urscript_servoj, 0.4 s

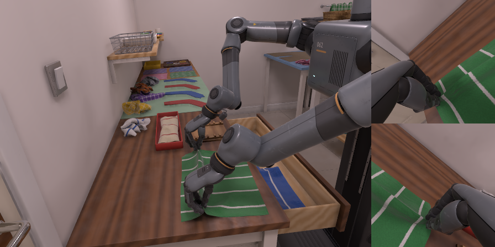R joints 94 45 -120 109 39 -51 115, 584 -57 847, -1 0 -100, 100 -4 -1, 0, tips 16 40 125, 24 51 125, 6 52 125, -13 48 121. L joints 81 75 -115 109 32 -32 90, 601 259 846, -1 0 -100, -100 4 1, 0, tips 15 -39 124, 24 -51 125, 6 -51 125, -13 -48 121. Torso joints 648. Base. Camera 632 783 1325, -1 -91 -41, -100 5 -8
servoj([1.6398, 0.7917, -2.0913, 1.8951, 0.6808, -0.8939, 2.0025]) # right
rq_move(255) # right
set_thumb([0.016, 0.040, 0.125]) # right
set_index([0.024, 0.051, 0.125]) # right
set_middle([0.006, 0.052, 0.125]) # right
set_ring([-0.013, 0.048, 0.121]) # right
servoj([1.4147, 1.3075, -2.0132, 1.8986, 0.5521, -0.5637, 1.5675]) # left
rq_move(255) # left
set_thumb([0.015, -0.039, 0.124]) # left
set_index([0.024, -0.051, 0.125]) # left
set_middle([0.006, -0.051, 0.125]) # left
set_ring([-0.013, -0.048, 0.121]) # left
set_torso([0.648])
set_base([0.000, 0.000, 0.0000])

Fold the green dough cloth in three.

servoj([1.7522, 0.8364, -2.0820, 1.9069, 0.8192, -0.8454, 1.8741]) # right
set_thumb([0.021, 0.070, 0.112]) # right
set_index([0.022, 0.033, 0.117]) # right
set_middle([0.006, 0.043, 0.121]) # right
servoj([1.5496, 1.3686, -2.0270, 1.9838, 0.7233, -0.6413, 1.4870]) # left
set_thumb([0.021, -0.069, 0.112]) # left
set_index([0.023, -0.033, 0.117]) # left
set_middle([0.006, -0.043, 0.121]) # left
set_base([0.000, 0.000, 0.0001])
